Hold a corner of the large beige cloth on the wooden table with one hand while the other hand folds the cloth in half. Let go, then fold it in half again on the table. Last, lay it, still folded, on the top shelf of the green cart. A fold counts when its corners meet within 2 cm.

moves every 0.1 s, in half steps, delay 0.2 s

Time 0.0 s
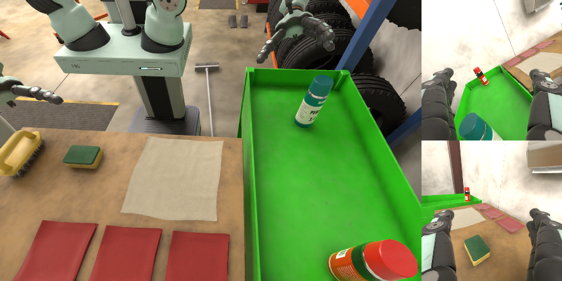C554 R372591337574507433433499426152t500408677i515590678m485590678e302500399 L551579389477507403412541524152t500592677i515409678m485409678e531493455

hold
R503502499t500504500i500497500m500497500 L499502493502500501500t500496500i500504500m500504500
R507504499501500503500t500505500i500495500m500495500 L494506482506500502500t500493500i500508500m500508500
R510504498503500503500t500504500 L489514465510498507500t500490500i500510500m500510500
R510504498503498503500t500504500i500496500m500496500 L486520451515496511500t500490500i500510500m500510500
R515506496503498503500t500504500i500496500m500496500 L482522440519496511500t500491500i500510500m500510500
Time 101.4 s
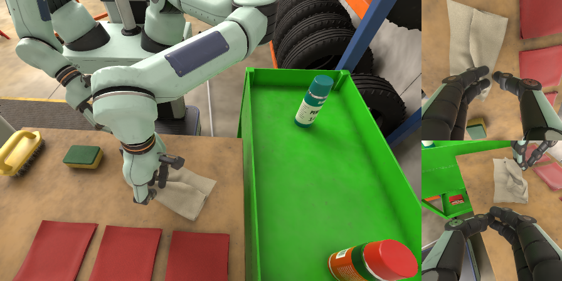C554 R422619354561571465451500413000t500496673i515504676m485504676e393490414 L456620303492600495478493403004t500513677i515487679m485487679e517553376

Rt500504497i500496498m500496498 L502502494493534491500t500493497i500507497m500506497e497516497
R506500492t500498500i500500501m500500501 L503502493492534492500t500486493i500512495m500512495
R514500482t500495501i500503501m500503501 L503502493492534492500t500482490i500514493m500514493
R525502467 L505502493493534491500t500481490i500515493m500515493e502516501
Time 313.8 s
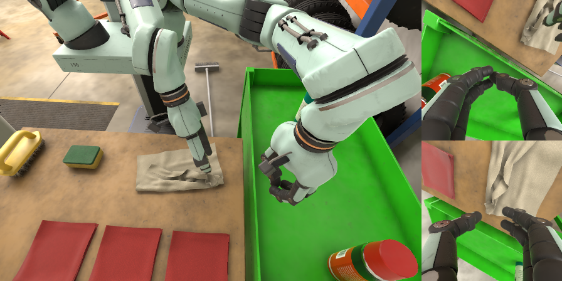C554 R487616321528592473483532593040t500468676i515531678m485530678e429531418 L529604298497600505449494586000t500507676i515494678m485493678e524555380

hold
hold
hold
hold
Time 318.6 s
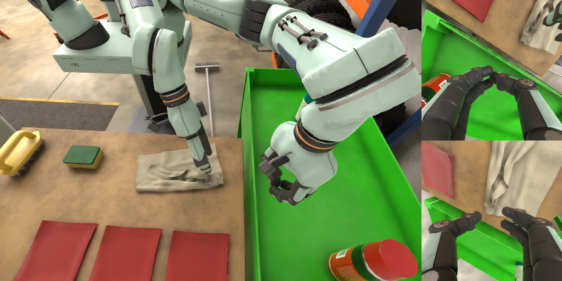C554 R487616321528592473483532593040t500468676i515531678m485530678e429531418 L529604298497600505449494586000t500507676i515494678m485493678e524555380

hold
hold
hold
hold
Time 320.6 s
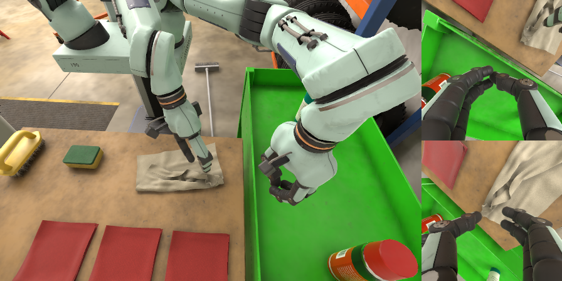C554 R484617321526593475451535580040t500468676i515531678m485530678e427529415 L529604298497600505449494586000t500507676i515494678m485493678e524555380

R489504500493468512500
R488504502492468514500
R488504502492468514500
R490504502493468512500
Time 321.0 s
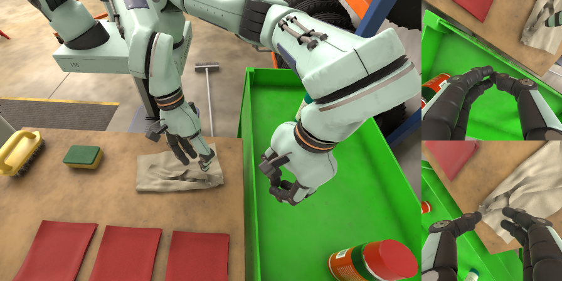C554 R481618321523594476431533564040t500468676i515531678m485530678e426528414 L529604298497600505449494586000t500507676i515494678m485493678e524556380

R488504502494468513500
R488502502494468513500
R489502500493468512500
R489504500493468512500
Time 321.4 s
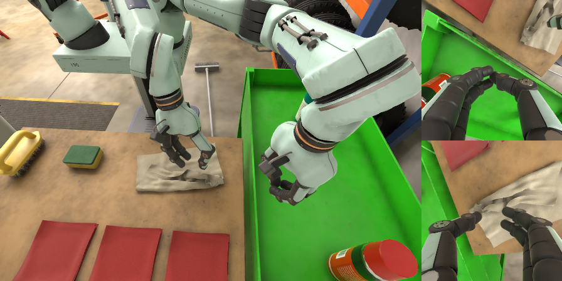C554 R479619322519595476414528544040t500468676i515531678m485530678e425527414 L529604298497600505449494586000t500507676i515494678m485493678e524555380

R488504502493468512500
R488504502493470512500
R491502501496478509500
R496502500498486506500
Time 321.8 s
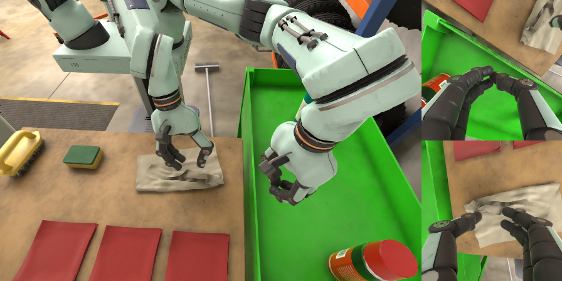C554 R476619322516595475404521517040t500468676i515531678m485530678e425526413 L529604298497600505449494586000t500507676i515494678m485493678e524555380

R498500499498492504500
hold
hold
hold
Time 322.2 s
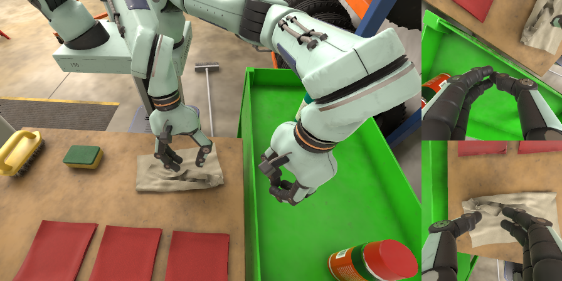C554 R475620322515596475402517507040t500468676i515531678m485530678e424525413 L529604298497600505449494586000t500507676i515494678m485493678e524555380

hold
hold
hold
hold
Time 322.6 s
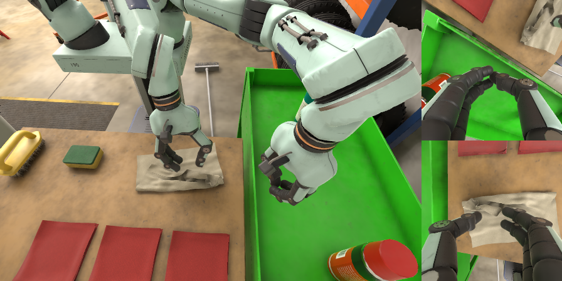C554 R475620322515596475402517508040t500468676i515531678m485530678e424525413 L529604298497600505449494586000t500507676i515494678m485493678e524555380

hold
hold
hold
hold
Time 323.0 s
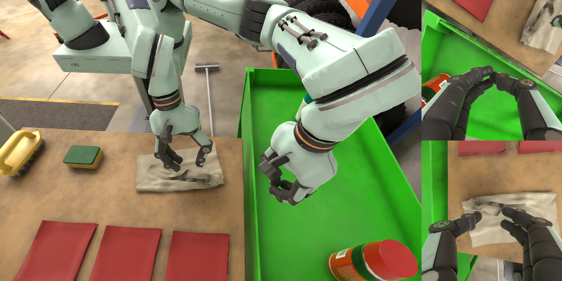C554 R475620322515596475402517508040t500468676i515531678m485530678e424525413 L529604298497600505449494586000t500507676i515494678m485493678e524555380

hold
hold
hold
hold
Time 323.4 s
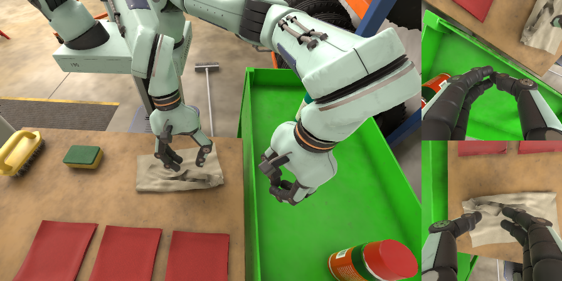C554 R475620322515596475402517508040t500468676i515531678m485530678e424525413 L529604298497600505449494586000t500507676i515494678m485493678e524555380

hold
hold
hold
hold
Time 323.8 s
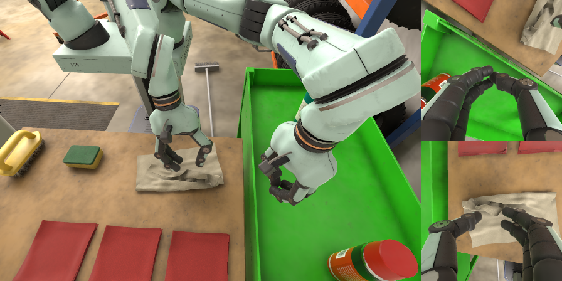C554 R475620322515596475402517508040t500468676i515531678m485530678e424525413 L529604298497600505449494586000t500507676i515494678m485493678e524555380

hold
hold
hold
hold
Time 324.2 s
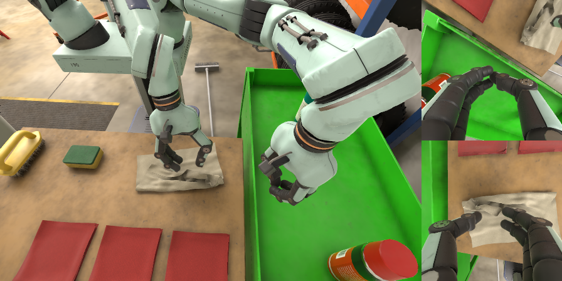C554 R475620322515596475402517508040t500468676i515531678m485530678e424525413 L529604298497600505449494586000t500507676i515494678m485493678e524555380

hold
hold
hold
hold
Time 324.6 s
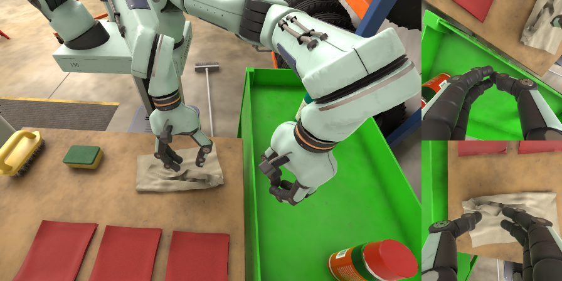C554 R475620322515596475402517508040t500468676i515531678m485530678e424525413 L529604298497600505449494586000t500507676i515494678m485493678e524555380

hold
hold
hold
hold
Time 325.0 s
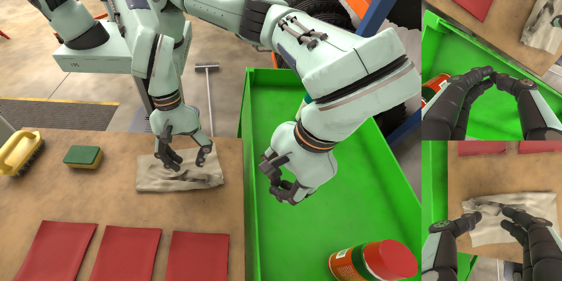C554 R475620322515596475402517508040t500468676i515531678m485530678e424525413 L529604298497600505449494586000t500507676i515494678m485493678e524555380

hold
R498500504496498500500 L487504501502502501500
R499500506489496500500 L470510500504506502500
R502500510482492501500 L445520502507510503500
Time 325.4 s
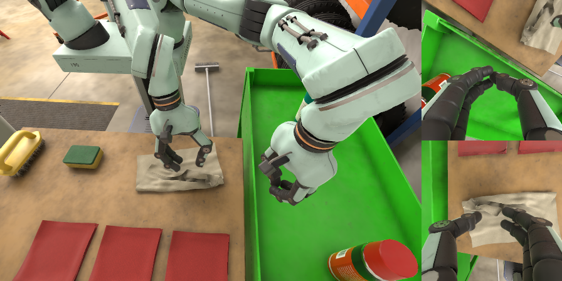C554 R475620322515596475402517508040t500468676i515531678m485530678e424525413 L529604298497600505449494586000t500507676i515494678m485493678e524555380

R505500513475488502500 L429526504511514505500e475520478
R504500515472486503500 L418532504513516506500e468520473
R504500517470486504500 L414532502515516506500e461514470
R504498517468486504500 L414530502515516506500e458512471
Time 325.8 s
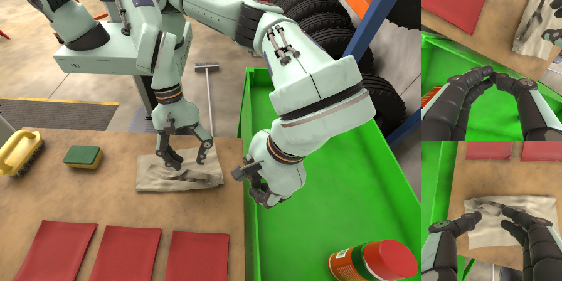C554 R476620324516591462401517498040t500468676i515531678m485530678e426522420 L516609298495599511457488589000t500507676i515494678m485493678e521558378

R503502519468486504500 L415534505515516506500
R504502515468486504500 L423534508515514506500
R504502515468486504500 L431532514515512506500
R504502517471486503500e511500526 L439530520515510504500e468500482
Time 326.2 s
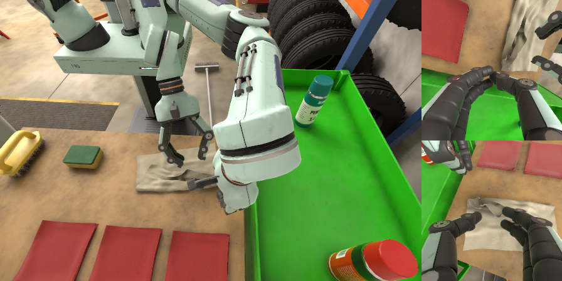C554 R477620326519582447402513486040t500468676i515531678m485530678e430518432 L501615299493598521467478592000t500507676i515494678m485493678e513561372

R504500515471486503500 L447528521515510504500
R504502515471486503500 L459520515514508504500
R504502515471486503500 L474514511509506504500
R502502512477490503500 L487506505
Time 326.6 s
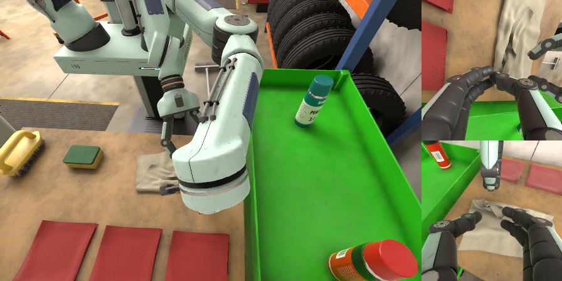C554 R478620329524568431404506472040t500468676i515531678m485530678e431516439 L486622303492594534477465591000t500507676i515494678m485493678e506562368

R501500507486494503500e506506511
hold
R500500500498500499500
hold
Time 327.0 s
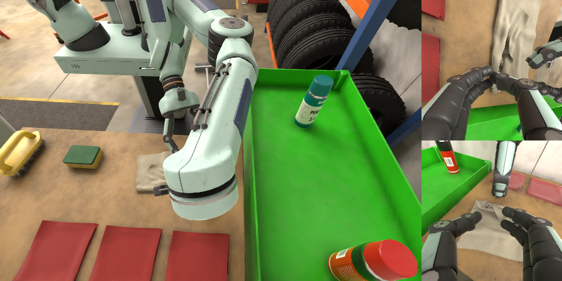C554 R479620331528558424406500465040t500468676i515531678m485530678e434518444 L484624304491593537479462590000t500507676i515494678m485493678e504563366

hold
Rt500484500i500512500m500508500 L500500500
Rt500474501i500521502
Rt500484502i500521502
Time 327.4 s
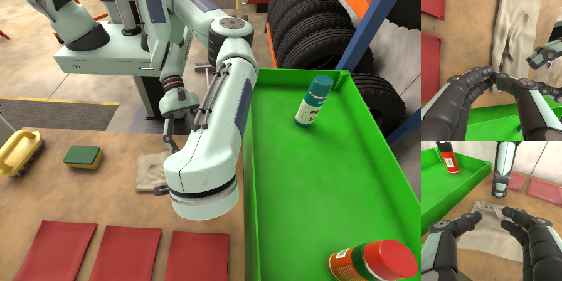C554 R479620331528558423406500465040t500468676i515531678m485530678e434518444 L484624304491593536479462590000t500507676i515494678m485493678e504563366

Rt500492502i500521500
Rt500496502i500517500
Rt500494502i500513500
Rt500494501i500509500
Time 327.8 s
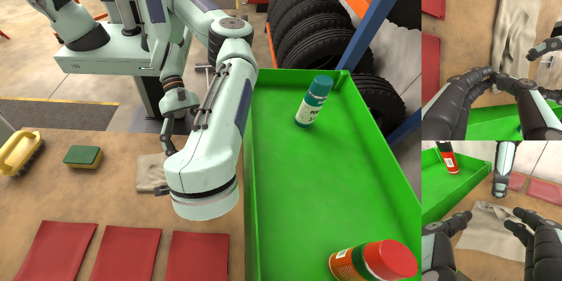C554 R479620331528558423406500465079t500446678i515557680m485538678e434518444 L484624304491593536479462590000t500507676i515494678m485493678e504563366

Rt500493501i500508500
Rt500493501i500507500
Rt500493501i500506500
Rt500493500i500506500
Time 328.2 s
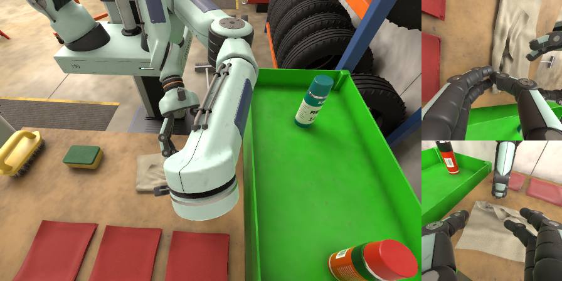C554 R479620331528558423406500465094t500438680i515570680m485538678e434518444 L484624304491593536479462590000t500507676i515494678m485493678e504563366

Rt500492500i500506500
Rt500492500i500506500
Rt500493500i500506500
Rt500492499i500506499
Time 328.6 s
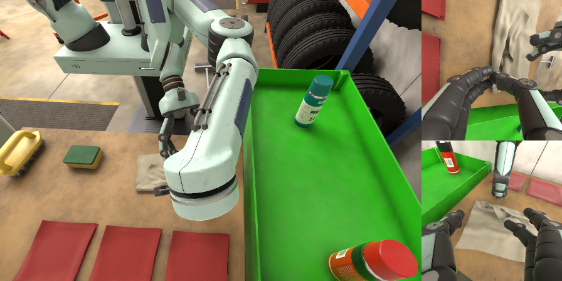C554 R479620331528558423406500465108t500428681i515578680m485538678e434518444 L484624304491593536479462590000t500507676i515494678m485493678e504563366

Rt500492499i500507499
Rt500492498i500507498
Rt500492498i500505499
Rt500492497
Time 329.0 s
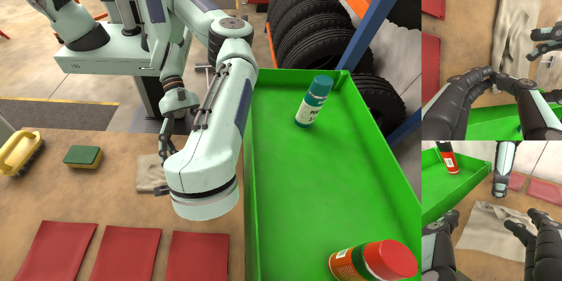C554 R479620331528558423406500465123t500417680i515587679m485538678e434518444 L484624304491593536479462590000t500507676i515494678m485493678e504563366

Rt500493498
Rt500495498
Rt500498499
hold
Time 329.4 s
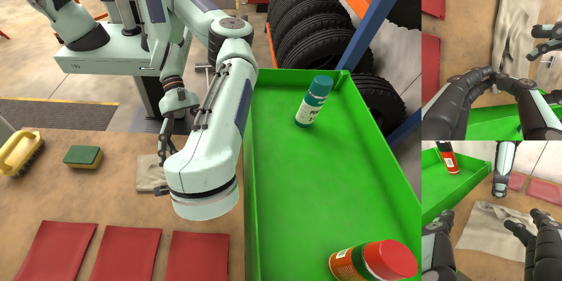C554 R479620331528558423406500465134t500408677i515591678m485538678e434518444 L484624304491593536479462590000t500507676i515494678m485493678e504563366

Rt500501500
hold
hold
hold
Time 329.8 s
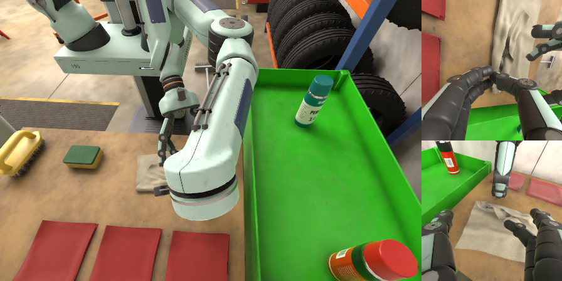C554 R479620331528558423406500465135t500407676i515591678m485538678e434518444 L484624304491593536479462590000t500507676i515494678m485493678e504563366

hold
hold
hold
hold
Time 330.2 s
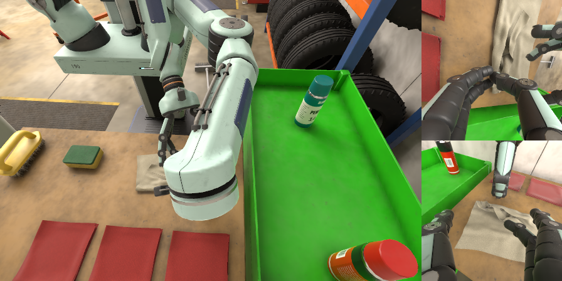C554 R479620331528558423406500465134t500408676i515591678m485538678e434518444 L484624304491593536479462590000t500507676i515494678m485493678e504563366

hold
hold
hold
hold
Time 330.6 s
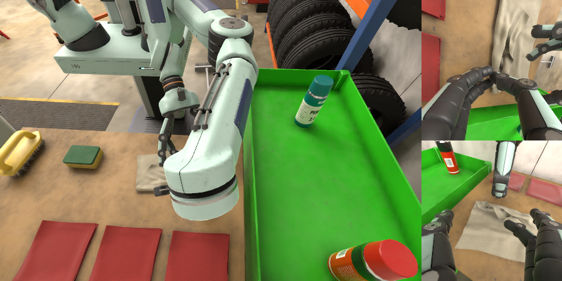C554 R479620331528558423406500465134t500408676i515591678m485538678e434518444 L484624304491593536479462590000t500507676i515494678m485493678e504563366

hold
hold
hold
hold
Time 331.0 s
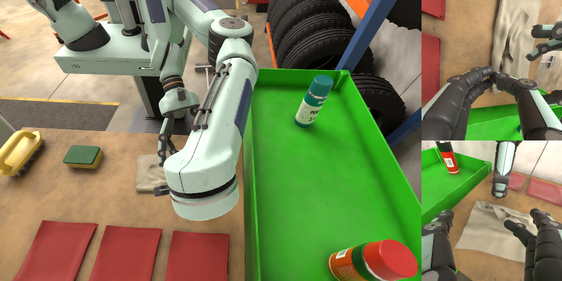C554 R479620331528558423406500465134t500408676i515591678m485538678e434518444 L484624304491593536479462590000t500507676i515494678m485493678e504563366

hold
hold
hold
R502500496 L499502502
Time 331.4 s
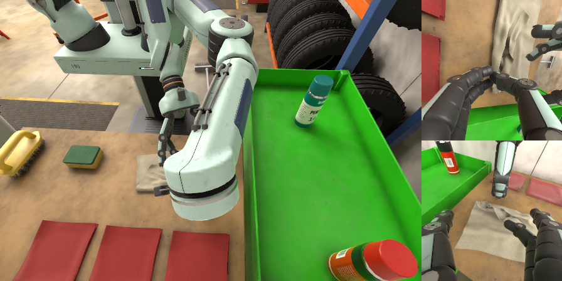C554 R479620331528558423406500465134t500408676i515591678m485538678e434518444 L484624304491593536479462590000t500507676i515494678m485493678e504563366

R505502493 L498504506502500501500
R511504489 L497508512506500501500
R514506487 L496512515506502501500
R516506483 L496514515506502501500
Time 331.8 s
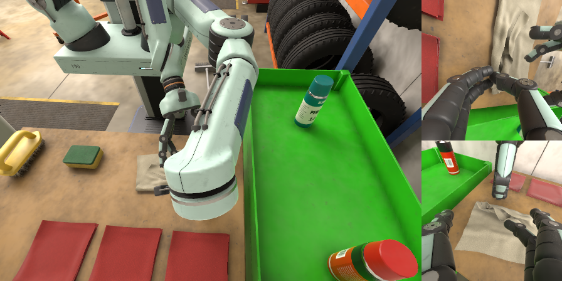C554 R480620330528558423406500465134t500408676i515591678m485538678e434519443 L483624305491592537479462590000t500507676i515494678m485493678e504563367

R519506482 L496514515506502502500
R518504484 L496514514506502502500e504498502
R514504487 L497516512e506494502
R510502491e503508497 L498514510e506502502
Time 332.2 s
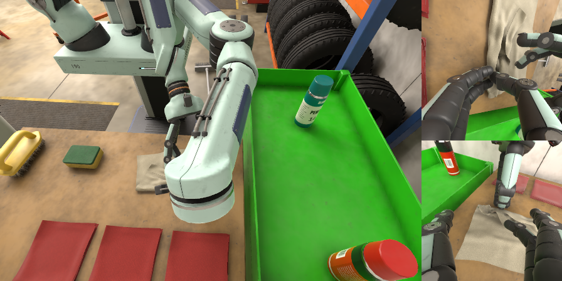C554 R483621327528558423406500465134t500408676i515591678m485538678e436523442 L483627308491590542480457588000t500507676i515494678m485493678e504564367

R505502493e503506497 L499512506t500495498i500507498m500504498
R502504494 L500514504t500485492i500514494m500512494
R501506494 L498514504t500476486i500521490m500519490
R501508492 L499512502t500476485i500521489m500519490
